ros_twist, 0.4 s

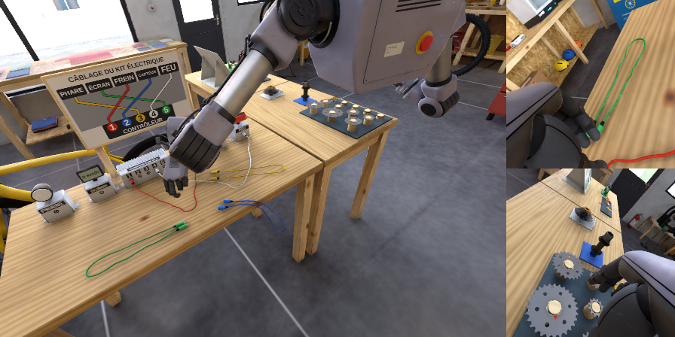R 400 -329 213, 0 2 -100, 100 0 0, 96, tips 15 -12 123, 26 105 124, 5 106 125, -16 106 122, -40 102 103. L 197 582 99, 1 2 -100, 87 -49 0, 22, tips 15 -28 125, 22 -65 125, 5 -66 125, -11 -40 66, -27 -38 59. Base. Camera -483 527 672, 73 -26 -63, -39 -92 -7

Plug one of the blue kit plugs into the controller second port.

right_twist: {linear: {x: 0.000, y: 0.000, z: 0.000}, angular: {x: 0.00, y: 0.00, z: 0.00}}
right_gripper: {position: 0.096}
right_thumb: {thumb_x: 0.000, thumb_y: 0.000, thumb_z: 0.000}
right_index: {index_x: 0.000, index_y: 0.000, index_z: 0.000}
right_middle: {middle_x: 0.000, middle_y: 0.000, middle_z: 0.000}
right_ring: {ring_x: 0.000, ring_y: 0.000, ring_z: 0.000}
right_little: {little_x: 0.000, little_y: 0.000, little_z: 0.000}
left_twist: {linear: {x: 0.000, y: 0.000, z: -0.001}, angular: {x: 0.00, y: 0.00, z: 0.00}}
left_gripper: {position: 0.023}
left_thumb: {thumb_x: 0.000, thumb_y: 0.000, thumb_z: 0.000}
left_index: {index_x: 0.000, index_y: 0.000, index_z: 0.000}
left_middle: {middle_x: 0.000, middle_y: 0.000, middle_z: 0.000}
left_ring: {ring_x: 0.000, ring_y: 0.000, ring_z: 0.000}
left_little: {little_x: 0.000, little_y: 0.000, little_z: 0.000}
cmd_vel: {linear: {x: 0.049, y: -0.254}, angular: {z: 0.287}}
